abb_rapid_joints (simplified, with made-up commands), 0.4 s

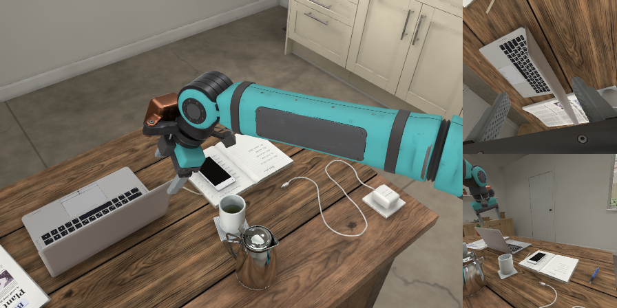R joints -24 4 92 7 58 -56, 729 318 261, 36 27 -89, -92 26 -29, 82. Camera 140 590 895, 59 -44 -68, -61 -80 -1
MoveAbsJ [-23.8,4.2,92.2,6.8,57.5,-56.0], v10, fine, tool0;
g_MoveTo 82.1;

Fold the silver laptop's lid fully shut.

MoveAbsJ [-29.2,8.9,92.6,10.7,48.7,-69.3], v300, fine, tool0;
g_MoveTo 79.1;
